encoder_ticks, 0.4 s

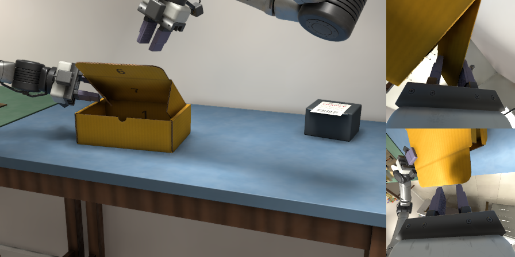R joints 42 43 -67 136 63 -79 93, 308 -80 263, -4 44 -90, -19 -89 -42, 25. L joints 6 42 -48 101 131 -27 19, 372 101 128, 30 -94 -18, 58 3 82, 32. Torso joints 507. Base. Camera -712 -551 413, 90 33 -30, 34 -94 0
2521,2535,1286,3598,2764,1145,3102,25,2115,2524,1496,3201,3537,1740,2266,32,507,0,0,2048

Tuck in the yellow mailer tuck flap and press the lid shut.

2603,2338,1165,3548,2700,945,3180,25,2115,2525,1496,3203,3537,1741,2266,32,506,0,0,2048
